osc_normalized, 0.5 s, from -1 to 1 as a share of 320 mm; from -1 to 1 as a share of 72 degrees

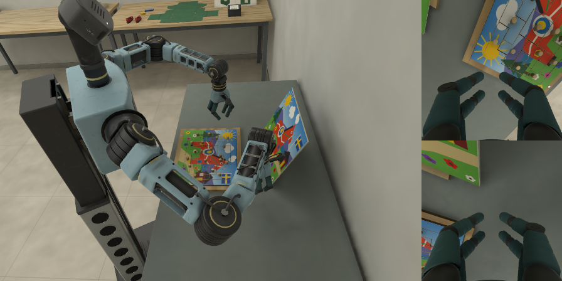R 432 -271 70, 0 0 -100, -12 -99 0, 24, tips 19 -20 131, 19 20 131, -19 20 131, -19 -20 131. L 492 132 106, 0 -1 -100, -100 2 0, 24, tips 19 20 131, 19 -20 131, -19 -20 131, -19 20 131. Base. Camera 68 -788 855, 27 69 -67, 90 -43 -8

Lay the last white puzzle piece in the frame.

[0.000, 0.001, 0.000, 0.000, 0.000, 0.000, 0.57, 0.000, 0.000, 0.000, 0.000, 0.000, 0.000, 0.000, 0.000, 0.000, 0.000, 0.000, 0.000, 0.090, 0.162, 0.000, -0.002, -0.001, 0.104, 0.56, 0.000, 0.000, 0.000, 0.000, 0.000, 0.000, 0.000, 0.000, 0.000, 0.000, 0.000, 0.000, 0.000, 0.000, 0.000]
